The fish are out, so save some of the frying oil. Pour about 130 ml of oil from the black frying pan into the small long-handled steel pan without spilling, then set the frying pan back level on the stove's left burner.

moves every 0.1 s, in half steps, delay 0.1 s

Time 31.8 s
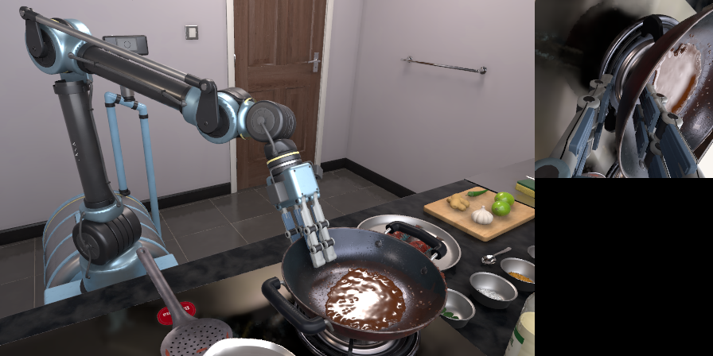C525 R524601391532583454549444433035

hold
R498492506500500500500
R494484510502500501500
R489470519
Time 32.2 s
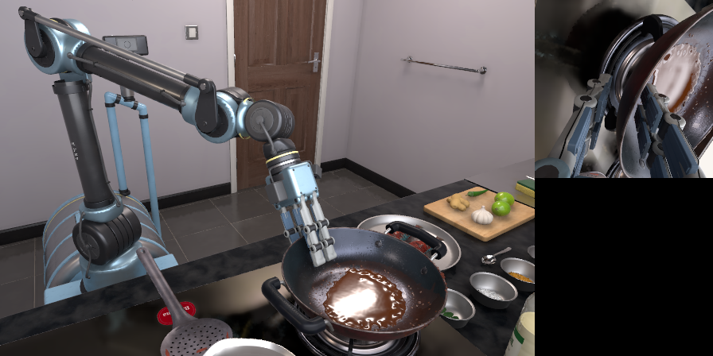C525 R523601392532583454549444433035

R482454527
R477436536
R475428539500500500540
R474422540500500500540
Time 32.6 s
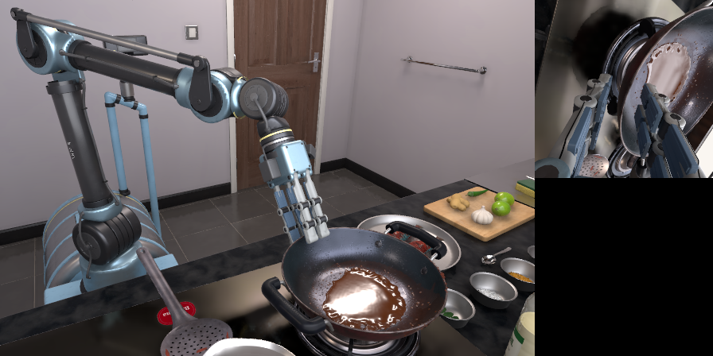C525 R520591397532583455550445433035

R476420537500500500540
R477420533500500500527
R481422529
R485428524
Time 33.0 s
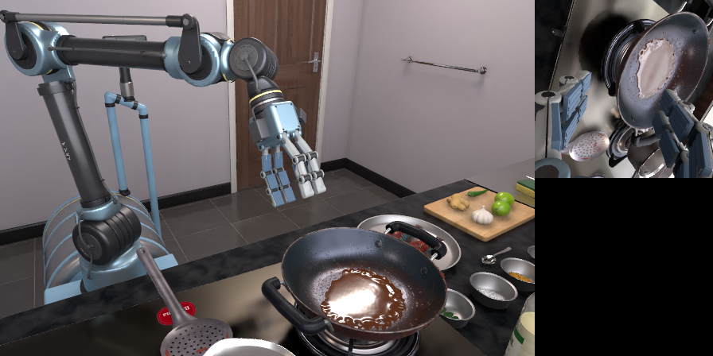C525 R515575404532583455550445433080

R490440518
R492458512
R495472509
R498486506
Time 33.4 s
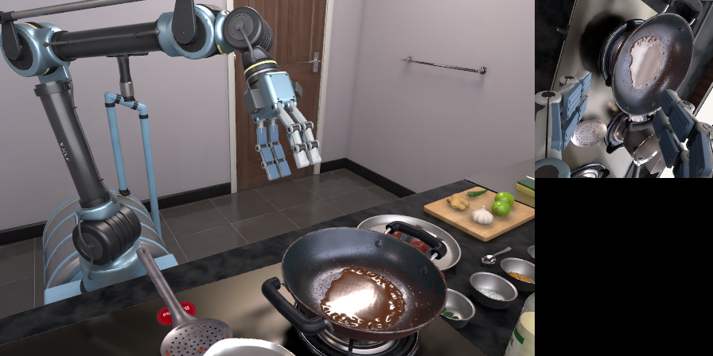C525 R512564407532583455550445433080

hold
R500498503
hold
hold
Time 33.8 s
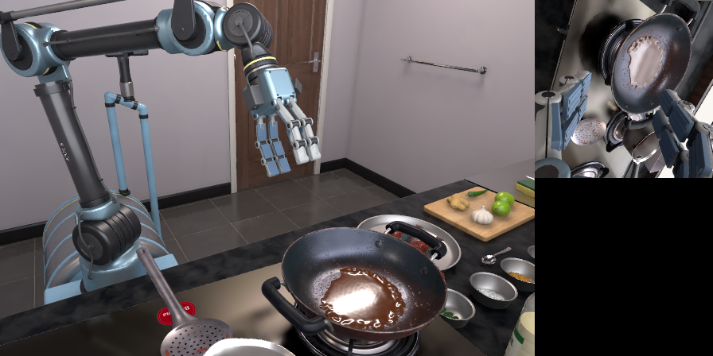C525 R512563407532583455550445433080

hold
hold
hold
hold
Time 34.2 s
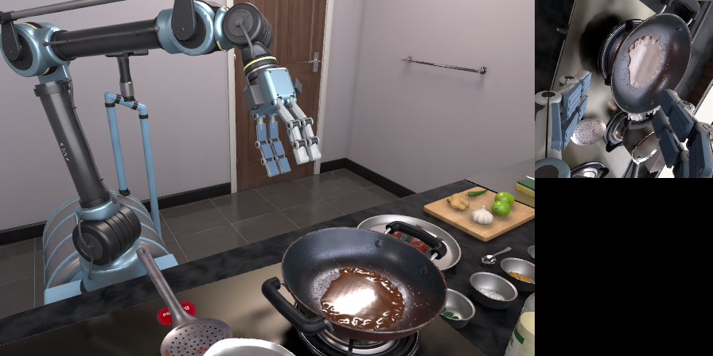C525 R512563407532583455550445433080

hold
hold
hold
hold
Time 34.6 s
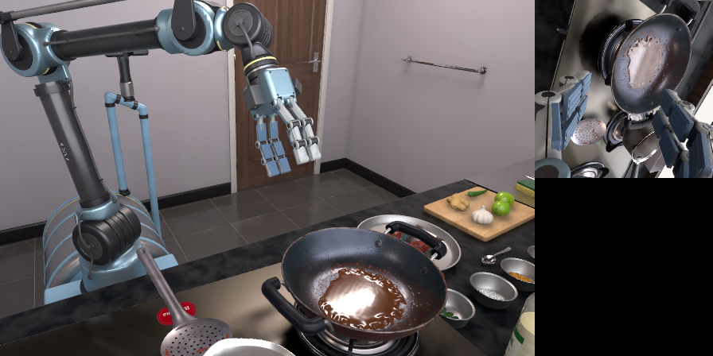C525 R512563407532583455550445433080

hold
hold
hold
hold
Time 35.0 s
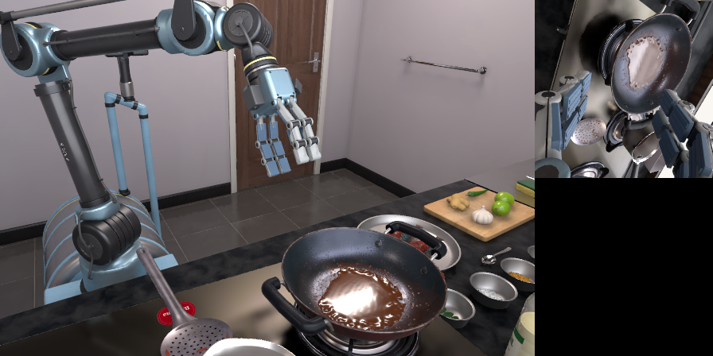C525 R512563407532583455550445433080

hold
hold
hold
hold
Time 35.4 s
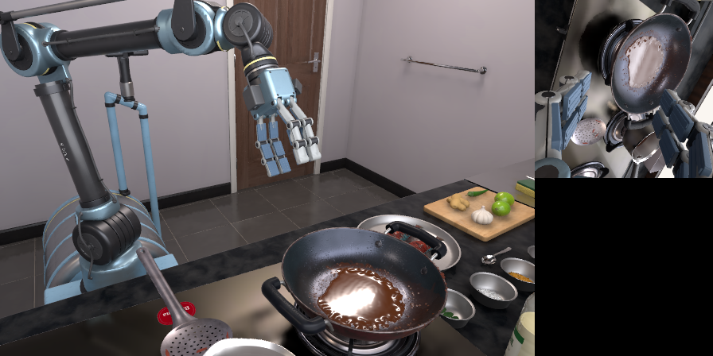C525 R512563407532583455550445433080

hold
hold
hold
hold
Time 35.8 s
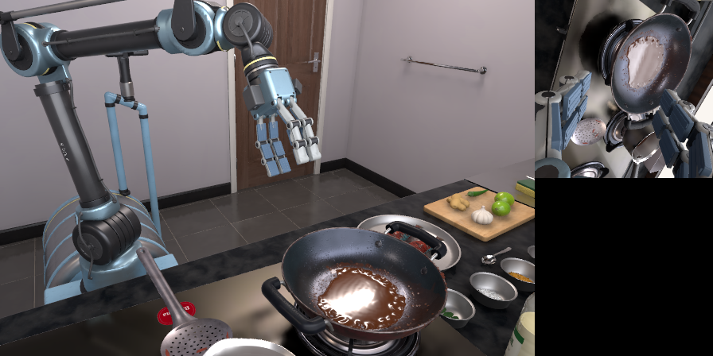C525 R512563407532583455550445433080

hold
hold
hold
hold
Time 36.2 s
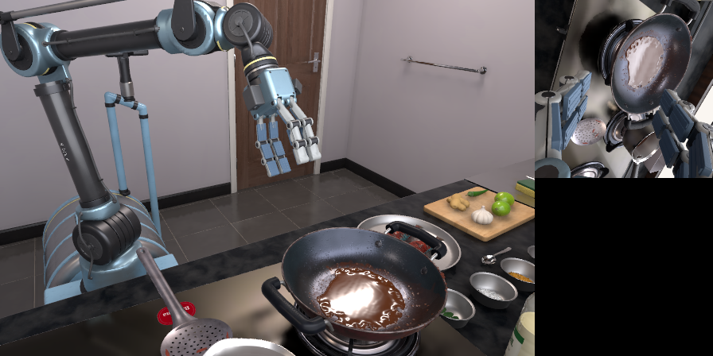C525 R512563407532583455550445433080

hold
hold
hold
hold
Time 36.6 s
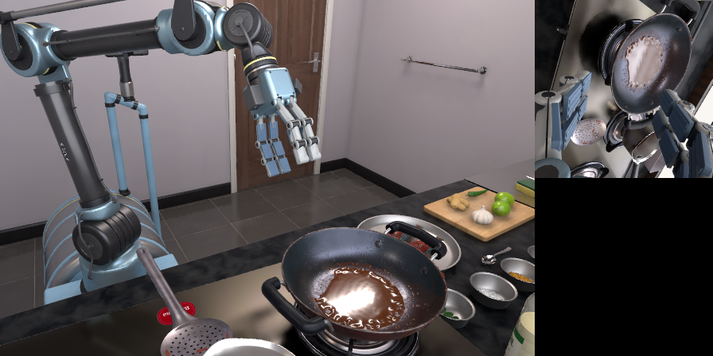C525 R512563407532583455550445433080

hold
hold
hold
hold
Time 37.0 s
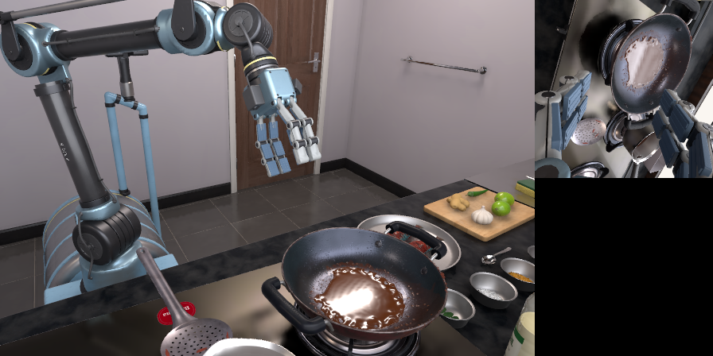C525 R512563407532583455550445433080

hold
hold
hold
hold
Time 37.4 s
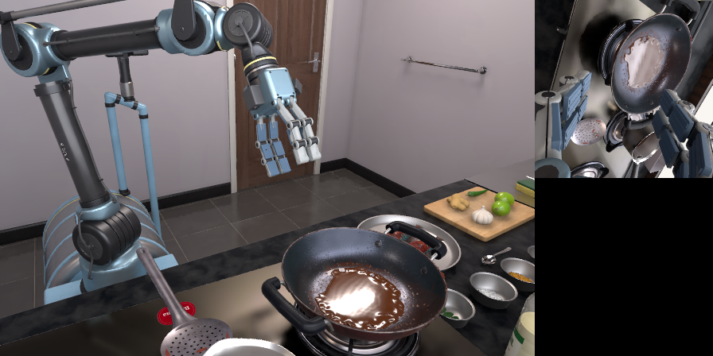C525 R512563407532583455550445433080

done
